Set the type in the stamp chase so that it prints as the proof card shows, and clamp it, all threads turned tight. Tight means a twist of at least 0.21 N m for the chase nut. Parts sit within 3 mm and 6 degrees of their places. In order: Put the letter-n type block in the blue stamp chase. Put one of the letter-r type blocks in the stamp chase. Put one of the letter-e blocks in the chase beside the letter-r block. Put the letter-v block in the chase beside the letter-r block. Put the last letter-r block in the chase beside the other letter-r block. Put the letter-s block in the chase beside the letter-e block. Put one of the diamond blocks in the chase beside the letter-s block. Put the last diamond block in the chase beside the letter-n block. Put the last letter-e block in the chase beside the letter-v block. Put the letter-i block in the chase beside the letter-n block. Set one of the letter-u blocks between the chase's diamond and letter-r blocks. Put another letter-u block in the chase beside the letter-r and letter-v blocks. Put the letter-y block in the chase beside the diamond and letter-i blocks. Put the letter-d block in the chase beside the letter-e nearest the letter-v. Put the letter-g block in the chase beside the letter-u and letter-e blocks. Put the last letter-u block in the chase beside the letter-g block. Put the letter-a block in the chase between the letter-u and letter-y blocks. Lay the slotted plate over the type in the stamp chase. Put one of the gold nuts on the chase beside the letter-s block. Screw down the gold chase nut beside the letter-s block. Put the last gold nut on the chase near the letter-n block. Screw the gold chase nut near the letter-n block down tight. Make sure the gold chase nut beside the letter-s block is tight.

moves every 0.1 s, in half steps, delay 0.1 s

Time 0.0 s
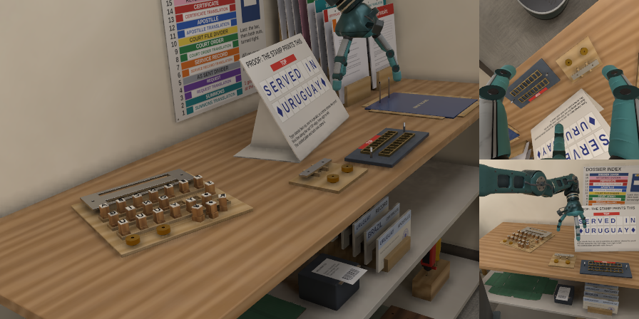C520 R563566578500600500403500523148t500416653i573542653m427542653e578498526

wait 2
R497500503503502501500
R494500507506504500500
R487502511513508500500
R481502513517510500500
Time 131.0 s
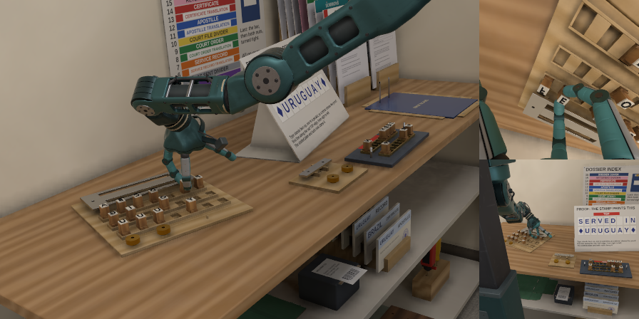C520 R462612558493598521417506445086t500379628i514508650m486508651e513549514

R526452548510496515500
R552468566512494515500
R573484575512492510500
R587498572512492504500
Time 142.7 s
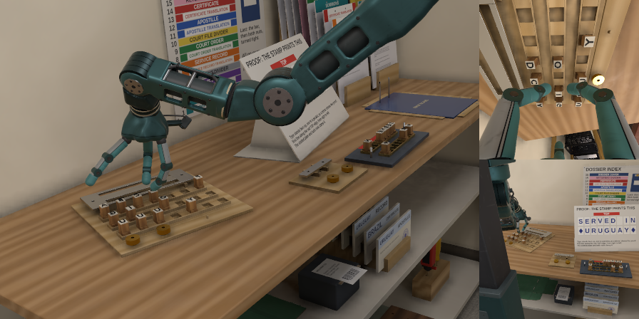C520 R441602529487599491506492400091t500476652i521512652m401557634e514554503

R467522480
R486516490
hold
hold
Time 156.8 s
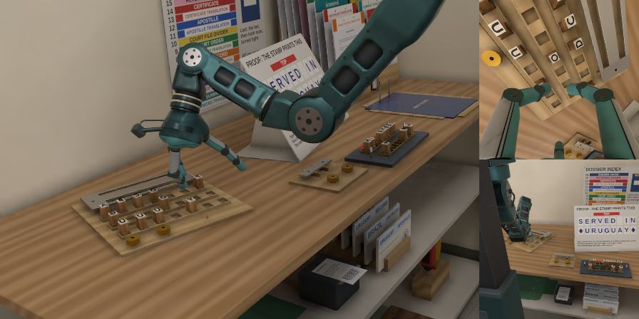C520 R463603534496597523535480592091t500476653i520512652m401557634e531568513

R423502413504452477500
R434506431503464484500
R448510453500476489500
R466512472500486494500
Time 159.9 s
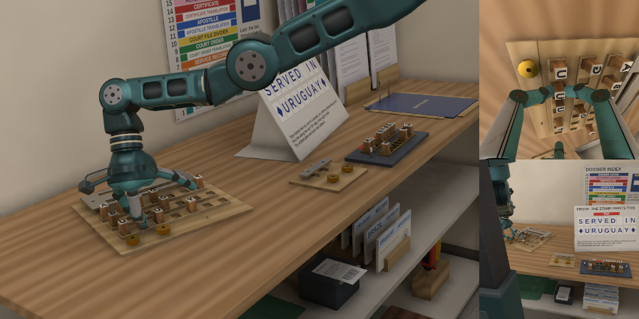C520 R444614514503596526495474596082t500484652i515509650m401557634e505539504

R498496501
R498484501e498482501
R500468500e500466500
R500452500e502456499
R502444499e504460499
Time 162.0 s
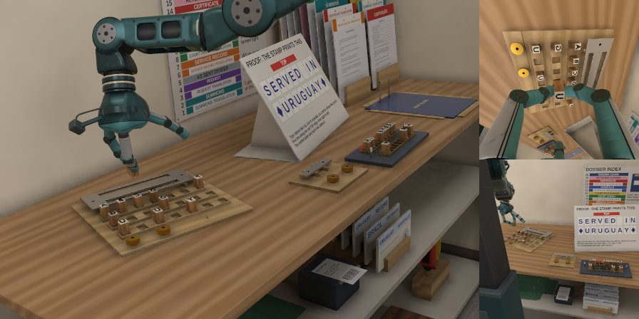C520 R441586524499595531497469595081t500484652i514508649m401557634e505517508

R489436615519508516500
R500438615519508516500
R507438615520510514500
R515438614520512514500
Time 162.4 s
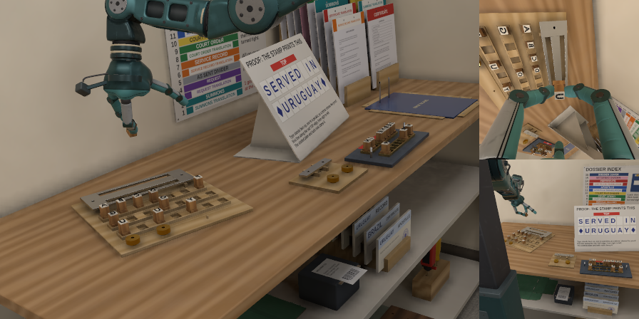C520 R439572549490589544507457590081t500484652i514508649m401557634e508517517

R519436613520512514500
R529438613521512511500
R535438611521514509500
R544440607519514510500
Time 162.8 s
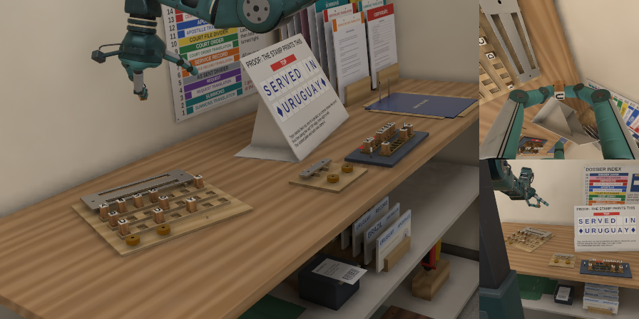C520 R444559573486581557519446582081t500484652i514508649m401557634e512518525

R552442604519514510500
R562448603519516510500
R568450603518518508500
R575454598516518509500
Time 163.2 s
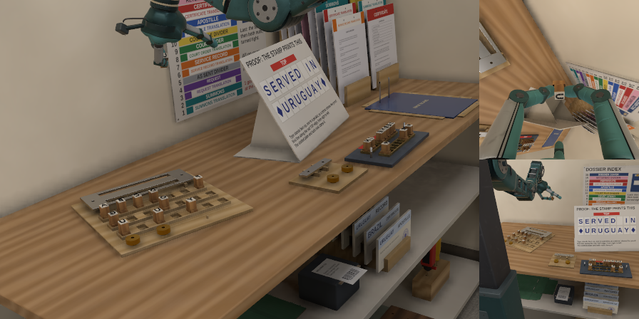C520 R455547595487572568531437571081t500484652i514508649m401557634e518519533

R582458593516516509500
R590466588514516508500
R595470584513518506500
R600478580513518506500
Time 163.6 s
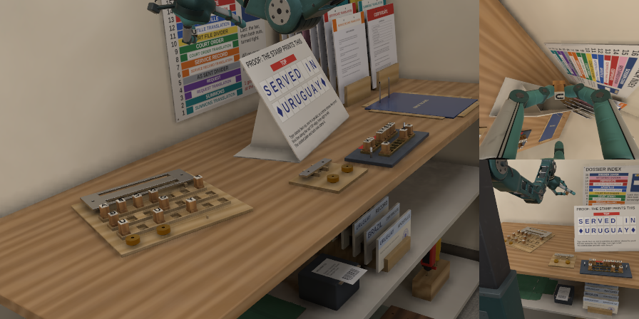C520 R473538615492563577543432560081t500484652i514508649m401557634e526522541

R605488576511516507500
R611496569509516507500
R616506564508516505500
R619516556506514504500
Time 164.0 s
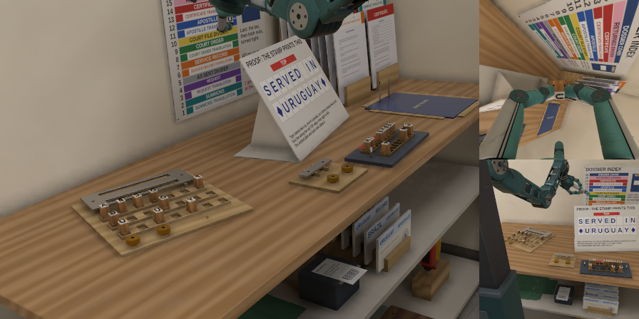C520 R495535630499557582553430549081t500484652i514508649m401557634e538527548

R619526550504512505500
R620536541503510503500
R618546535500508500500
R617556527
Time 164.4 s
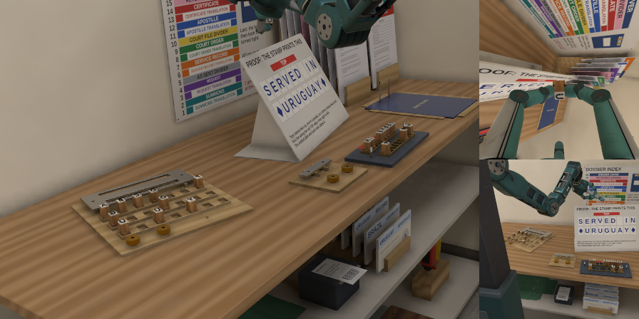C520 R521540640504554584559431542081t500484652i514508649m401557634e552533550

R616562519497502497500
R610568510495500493500
R608574504494496489500
R606580497492490484500
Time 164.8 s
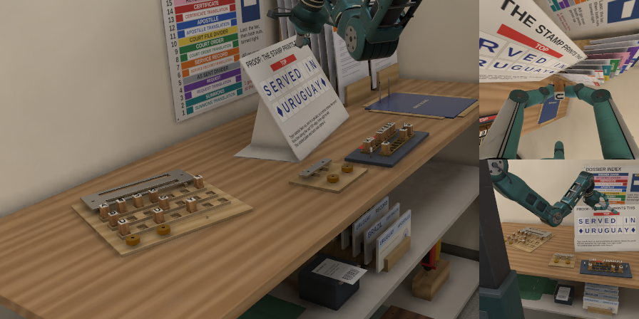C520 R545552644507556583558430542081t500484652i514508649m401557634e565540548

R603582489490484478500
R598586483488478473500
R595588475484472468500
R592588466478464463500
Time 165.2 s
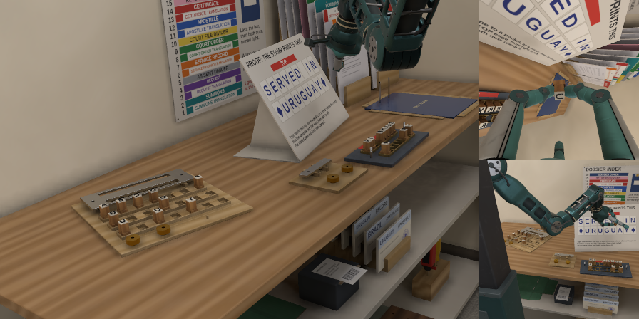C520 R567570642506561579542427553081t500484652i514508649m401557634e576546544

R586586457471456462500
R582582444464450462500
R576576435461446463500
R567566432458450469500
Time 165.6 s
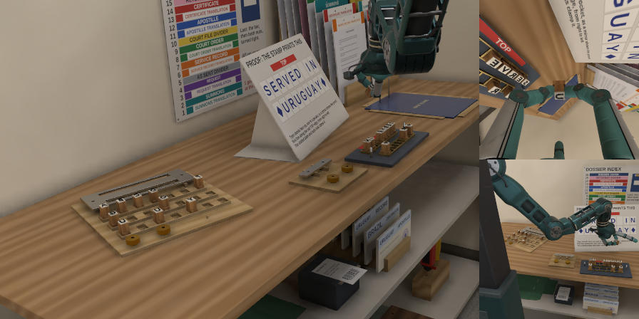C520 R585588632501574567504433574081t500484652i514508649m401557634e582547542

R555552437459456475500
R540538447466468483500
R528528460475478490500
R513516478487488494500
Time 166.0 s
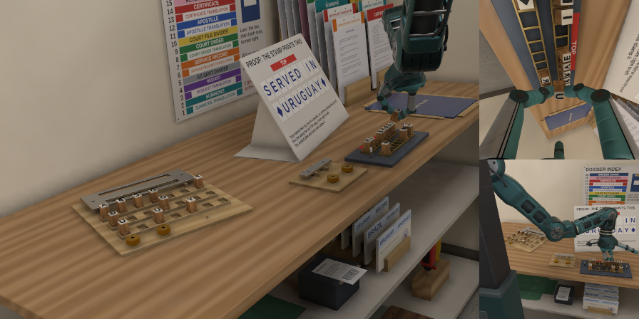C520 R596600618497590543468459585081t500484652i514508649m401557634e586547543

hold
hold
hold
hold
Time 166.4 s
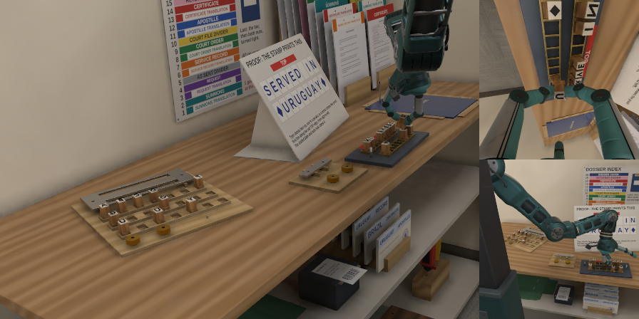C520 R598603615497593537462464585081t500484652i514508649m401557634e586547543

R497488499506486493500
R490474495514468486500
R471464485526454478500
R450460474536446472500
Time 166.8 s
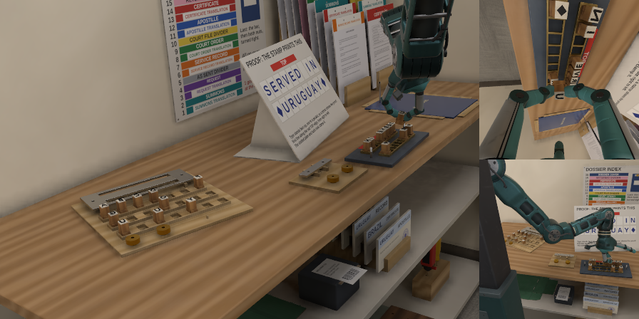C520 R597599615497590543448462576081t500484652i514508649m401557634e585549539

R428472463539440468500
R413486456538438469500
R401500452531438469500
R392506451520436469500
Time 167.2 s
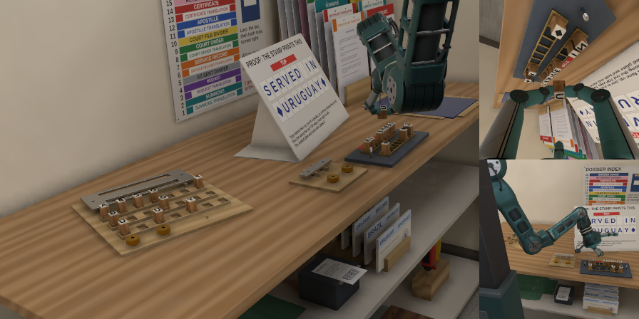C520 R581594608493577563414463536081t500484652i514508649m401557634e578560518

R385510449507434472500
R383510450493436475500
R383510450480438475500
R384508452474442476500
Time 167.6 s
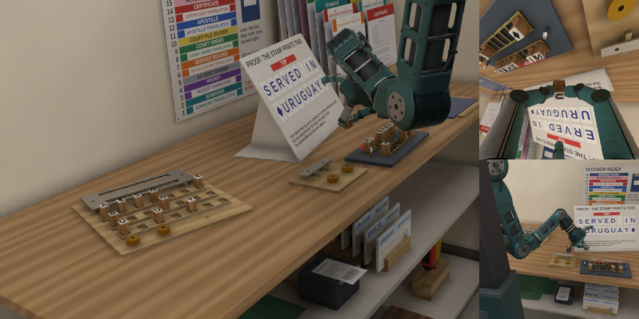C520 R556596597480579558402481492081t500484652i514508649m401557634e575563504

R384508453469446480500
R382510452465448481500
R381508450468452482500
R381508450470456483500
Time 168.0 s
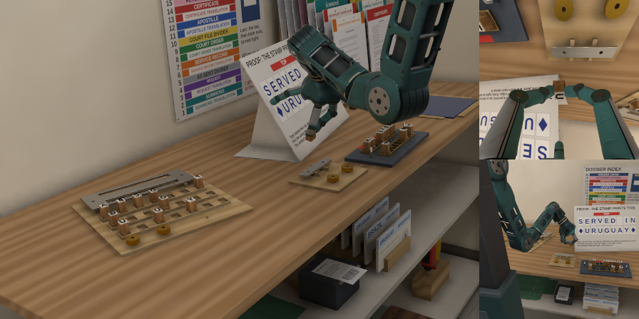C520 R529598586477594526411491454081t500484652i514508649m401557634e564560512

R384512452475462486500
R386518451481466488500
R400530456486472490500
R421542465490480495500
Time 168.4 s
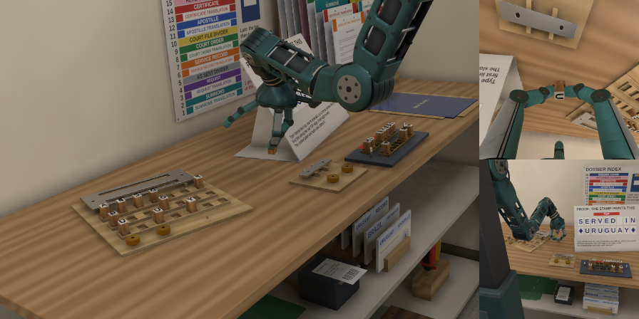C520 R508601577482598508423491437081t500484652i514508649m401557634e553556516

R449548478495486498500
R474546488497490499500
R492528496
hold
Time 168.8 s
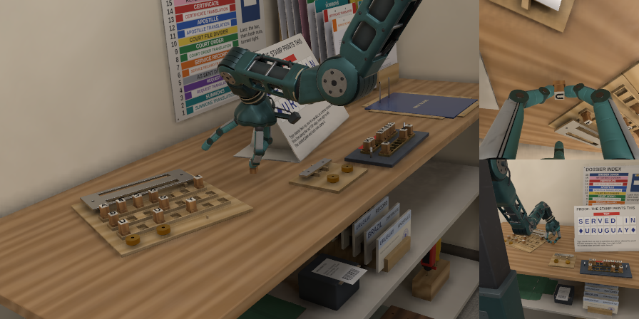C520 R498611573484599502429490430081t500484652i514508649m401557634e546553518

hold
hold
R500508500501498502500
R501516502
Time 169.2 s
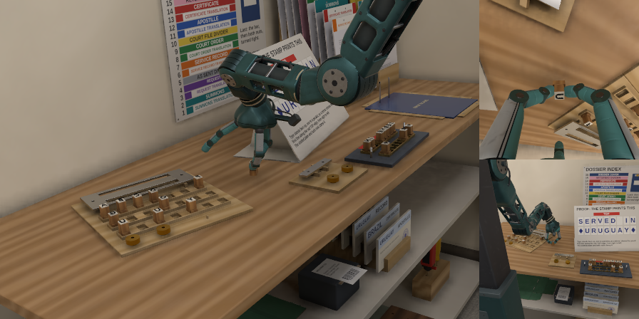C520 R498611573484599502429490430081t500484652i514508649m401557634e546553518

R501522502
R500518500
R498514501
R500508500
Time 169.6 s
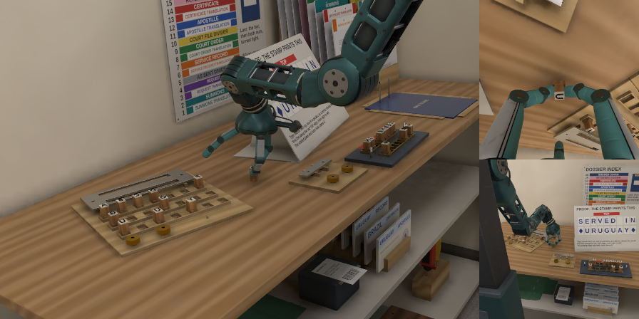C520 R498615573483599502430489429081t500484652i514508649m401557634e547553517

R500504500
hold
hold
hold
Rt500496499i503502499
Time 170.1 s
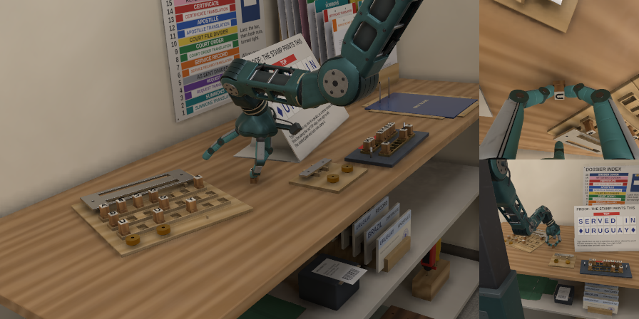C520 R498616573483599502430489429081t500484652i514508649m401557634e547553517

hold
Rt500496499
Rt500495500i503502499
Rt500496501i505503502
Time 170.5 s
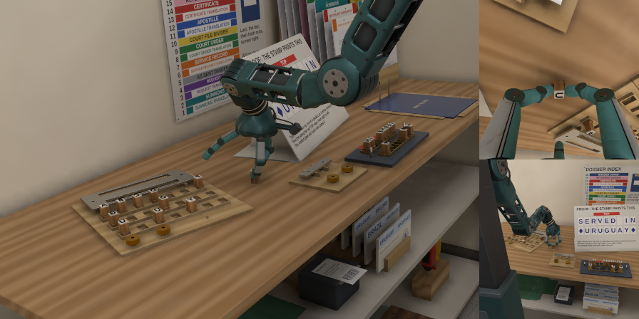C520 R498616573483599502430490429087t500479651i517510648m401557634e547553517

Ri502501502
Ri499499501
Ri498499501
hold
Ri500500501
Ri501500501
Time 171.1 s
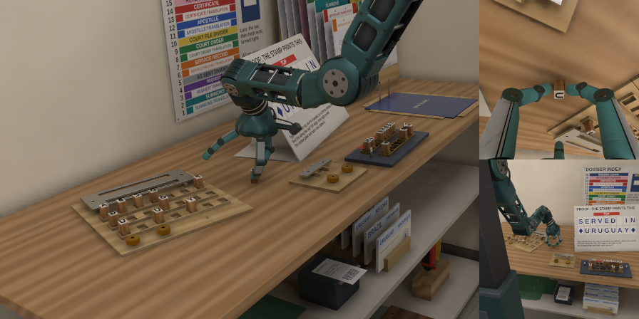C520 R498616573483599502430490429090t500476652i519511651m401557634e547553517

Ri501501501
R500496500i501501501
R500470500i501501501
R495446493501498502500
R470444464511490511500
R441458428523478521500
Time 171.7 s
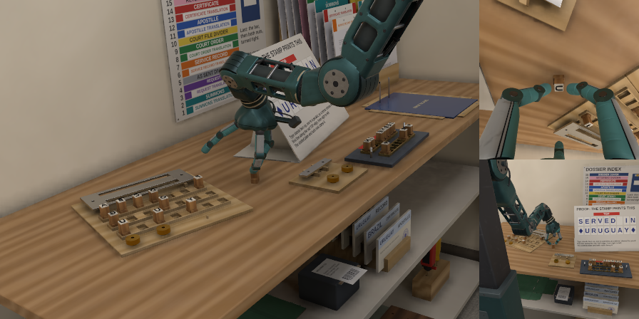C520 R497609572481598503431489428091t500476652i520512652m401557634e548554515

R426478406536470534500
R422492399544464543500
R421498397537456537500
R417498398527450520500
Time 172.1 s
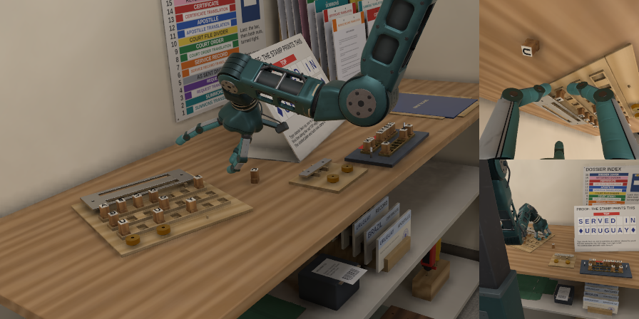C520 R483604557460590520447495415091t500476652i520512652m401557634e556560502

R413496404508450488500
R412498407496452461500
R415498416488458445500
R424500422487464441500
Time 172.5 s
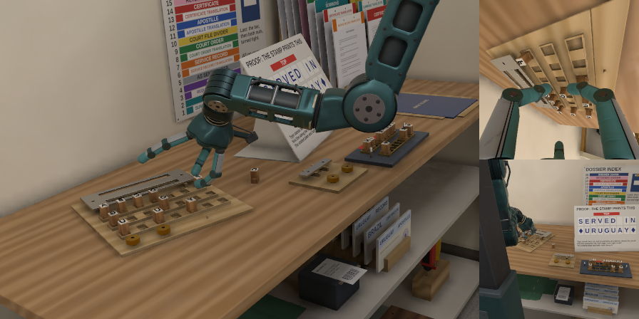C520 R463604534463592510484504401091t500476652i520512652m401557634e542555498

R436498432488470451500
R449502442491478465500
R466508459495486481500
R478512474497492491500
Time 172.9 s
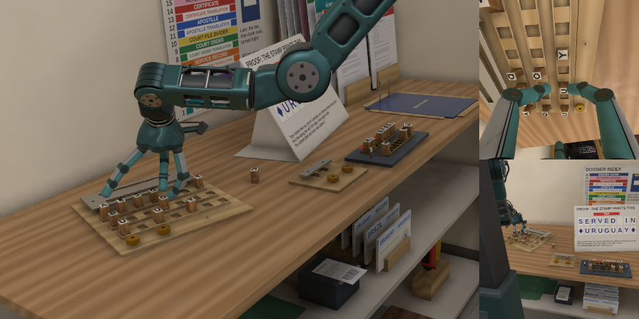C520 R452604522491600499503499400091t500476652i520512652m401557634e523542497

R491512486499496496500
R496504495
hold
hold
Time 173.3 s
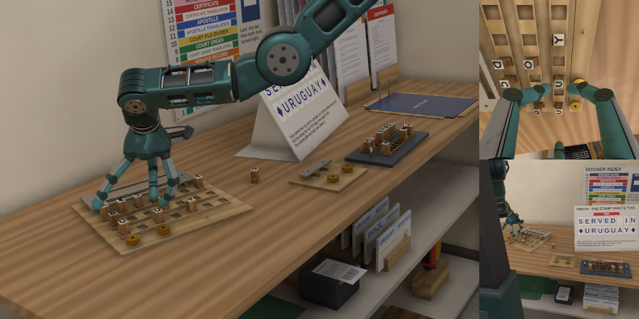C520 R449606518496600497507497400091t500476652i520512652m401557634e517536496

R500508500
R498518501500498500500
R498526501
R498528501
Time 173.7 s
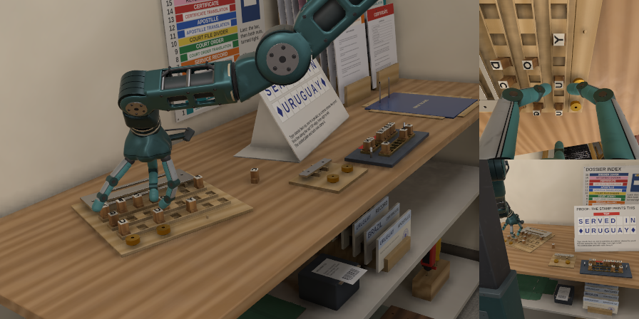C520 R448608518496600497507497400091t500476652i520512652m401557634e516536496

R500526500
R500520500
R500512500
R500506500
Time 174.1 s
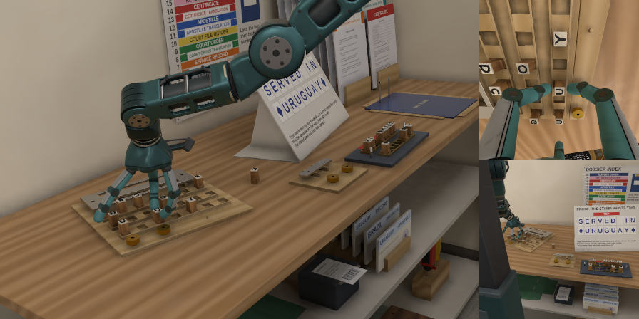C520 R448613518496600497508497400091t500476652i520512652m401557634e514533497

R500502500
hold
hold
Rt500505501i497498501
Rt500507499i493496497
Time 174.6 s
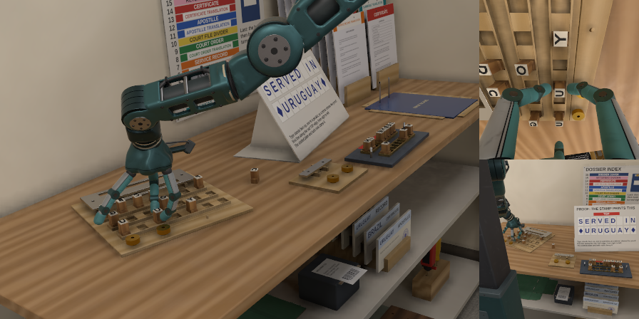C520 R448614518496600497507497400091t500476652i520512652m401557634e513532497

Rt500507498i493496497
Rt500509497i493496497
Ri493496496
Rt500505499
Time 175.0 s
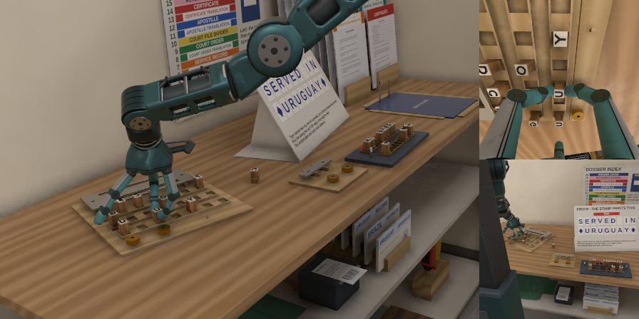C520 R448614518496600497507497400082t500484651i515509650m401557634e514533497

hold
hold
Rt500505499
Ri494497497
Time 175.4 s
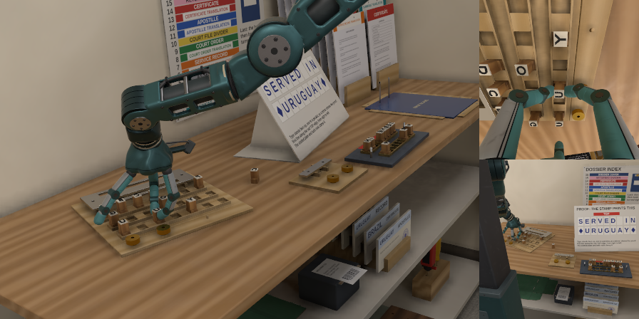C520 R448614518496600497507497400081t500484652i514508650m401557634e514533497

hold
hold
R500478500
R503454503500502500500
R518434513500516504500
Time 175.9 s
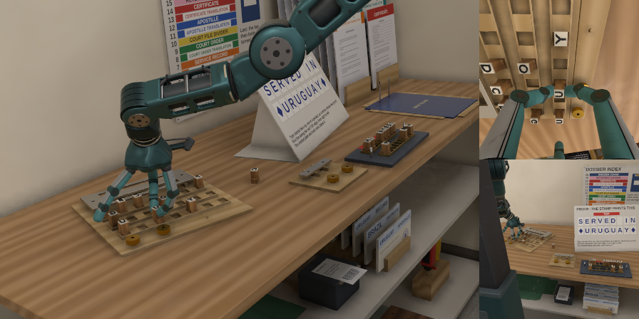C520 R448609518496600497507498400081t500484653i514508650m401557634e516535496

R535426525498530507500
R559442544498548511500
R578468561496564518500
R585490567496574523500
